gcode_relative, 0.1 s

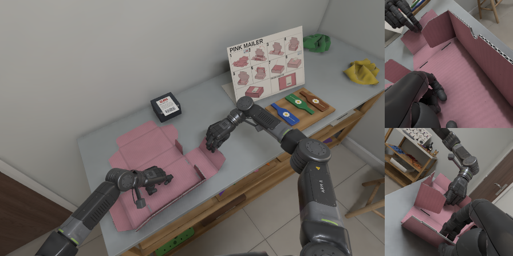R 561 -281 803, -3 46 -89, -7 89 46, 6, tips 15 35 124, 24 54 126, 6 57 125, -10 40 66, -22 39 60. L 551 -15 747, 1 1 -100, -7 100 0, 20, tips 16 -22 105, 17 -71 105, 6 -43 73, -10 -41 65, -21 -39 59. Base. Camera 164 -11 1561, 56 -26 -78, -50 -86 -8

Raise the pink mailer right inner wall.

T1 G91 G1 X0.4 Y0.1 Z-0.5 A0.0 B0.0 C0.0 S0.0
T1 M100 (middle) 0.0 -1.3 0.1
T2 G91 G1 X0.0 Y0.0 Z0.0 A0.0 B0.0 C0.0 S23.4
